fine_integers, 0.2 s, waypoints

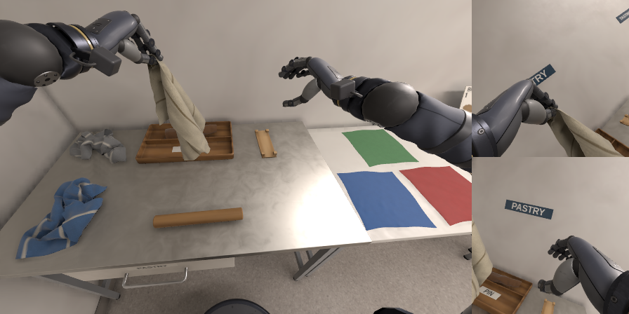R 566 -179 1267, 57 51 -64, 75 -1 66, 60, tips 15 9 124, 21 84 125, 4 84 126, -12 85 122, -28 86 109. L 593 129 1341, 64 -31 -70, -63 31 -72, 0, tips 13 -41 124, 22 -50 126, 4 -51 126, -12 -47 121, -28 -49 109. Base. Head -6 46. Camera 131 -7 1479, 69 -7 -72, -10 -100 0
56584,-17926,126731,17354,21220,12611,6017,1522,906,12387,2114,8431,12535,404,8413,12554,-1234,8491,12168,-2795,8646,10934,59344,12944,134111,-13546,21787,-9152,0,1281,-4119,12435,2217,-4978,12553,355,-5068,12587,-1248,-4671,12117,-2807,-4867,10943,0,0,0,-989,8012

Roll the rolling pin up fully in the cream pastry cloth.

55861,-17811,124406,18473,20939,13794,6060,1493,813,12462,2068,8496,12549,404,8446,12502,-1257,8509,12185,-2789,8664,10929,59260,12474,134981,-13417,21791,-9307,46,1846,-7148,10929,1892,-3248,11765,481,-4014,12048,-1248,-4666,12118,-2798,-4864,10943,-4,0,1,-997,8033
